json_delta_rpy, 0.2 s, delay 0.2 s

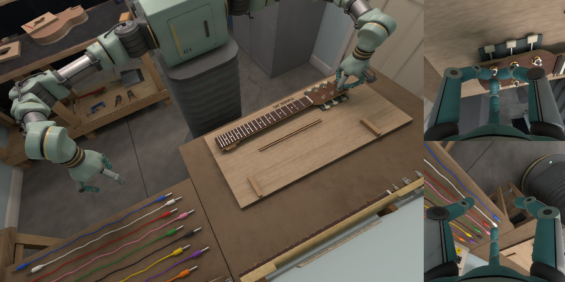R 421 -482 165, 0 0 -100, -36 93 0, 80, tips 0 -48 147, 42 24 147, -42 24 147. L 431 477 64, -3 -7 -100, 32 -95 6, 10, tips 0 13 133, 11 -7 132, -11 -7 132. Base. Camera 825 -177 739, -53 9 -84, 41 90 -16

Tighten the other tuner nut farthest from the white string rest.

{"left": {"position": {"x": -14.4, "y": -18.5, "z": 21.1}, "rotation": {"roll": 0.3, "pitch": -0.2, "yaw": 7.0}, "grip": 0.41, "thumb": {"thumb_x": 0.0, "thumb_y": 7.5, "thumb_z": 5.2}, "index": {"index_x": 7.9, "index_y": -4.7, "index_z": 5.9}, "middle": {"middle_x": -7.9, "middle_y": -4.0, "middle_z": 5.9}}}
